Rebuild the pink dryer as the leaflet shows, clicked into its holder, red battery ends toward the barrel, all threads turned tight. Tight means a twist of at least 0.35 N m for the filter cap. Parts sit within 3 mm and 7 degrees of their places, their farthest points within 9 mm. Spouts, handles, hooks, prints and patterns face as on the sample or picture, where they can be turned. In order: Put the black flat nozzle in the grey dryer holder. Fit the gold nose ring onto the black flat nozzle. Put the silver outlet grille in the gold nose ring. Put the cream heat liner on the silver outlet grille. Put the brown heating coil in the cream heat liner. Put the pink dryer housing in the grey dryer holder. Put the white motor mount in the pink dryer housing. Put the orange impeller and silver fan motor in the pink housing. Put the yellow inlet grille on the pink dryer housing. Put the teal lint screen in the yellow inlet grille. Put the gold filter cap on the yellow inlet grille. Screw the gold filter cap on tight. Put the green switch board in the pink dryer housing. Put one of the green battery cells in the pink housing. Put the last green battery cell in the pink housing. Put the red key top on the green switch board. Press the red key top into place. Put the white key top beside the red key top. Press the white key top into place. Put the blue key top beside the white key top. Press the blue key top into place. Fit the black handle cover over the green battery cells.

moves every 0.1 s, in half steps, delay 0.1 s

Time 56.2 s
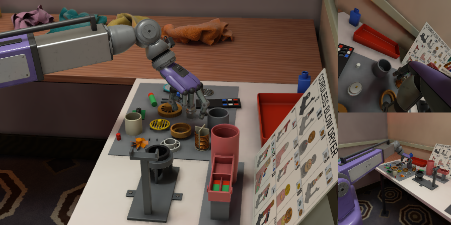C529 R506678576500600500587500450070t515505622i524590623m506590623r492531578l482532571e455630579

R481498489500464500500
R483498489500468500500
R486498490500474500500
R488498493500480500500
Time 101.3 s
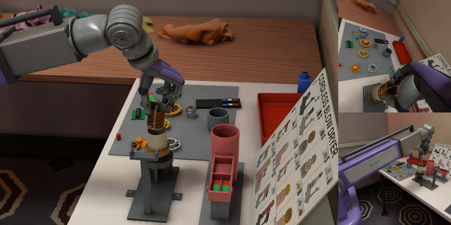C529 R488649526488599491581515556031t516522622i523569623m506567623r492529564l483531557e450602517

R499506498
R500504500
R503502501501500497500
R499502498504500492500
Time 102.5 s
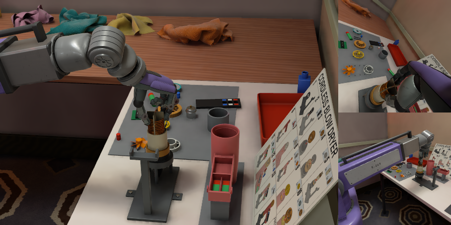C529 R487654525502600499584499555031t516522622i523569623m506566623r492529564l483531557e441610513

R497510499
R497510499
R499510498
R499510498
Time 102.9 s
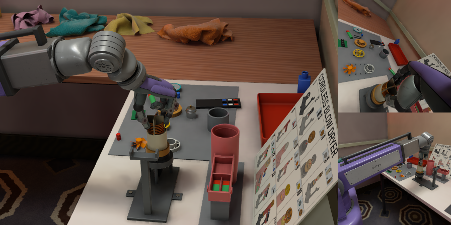C529 R487657525502600499584499555031t516522622i523569623m506566623r492529564l483531557e441612513

R499510498
R497510499
R497508499
hold
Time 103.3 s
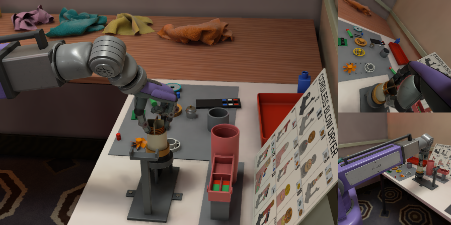C529 R487659525502600499584499554031t516522622i523569623m506566623r492529564l483531557e441614513

R499498498t500515496i499492498m500494498
hold
hold
R497498499
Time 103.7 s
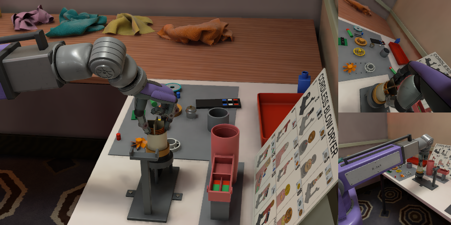C529 R487659525502600499584499554031t515522622i523569623m506566623r492529564l483531557e441614513

hold
hold
Rt501512497i499493499m500495498
Rt500505499i500497500m500498499r500500499l501500500
Rt500499500i500501500m500501500r500500499l501500500
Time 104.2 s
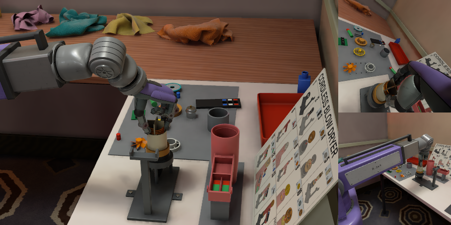C529 R487659525502600499584499554031t515522622i523569623m506566623r492529564l483531557e441614513

Rr499500500l500500501
Ri500501500m500501500r499500500l500500501
Rt500499500i500501500m500501500r499500500
Rt500498500i500503500m500505500r500500503l500500502
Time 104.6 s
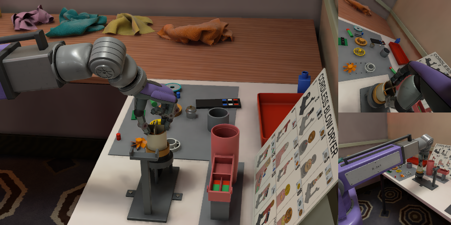C529 R487659525502600499584499555034t515520622i523570623m506568623r491529565l483531557e441614513

Rt500495500i500506500m500509500l500500508
Rt500493500i500509500m500512500r500502509l500500506
Ri500508500l500501508
Rt500497500r500501505l500501503
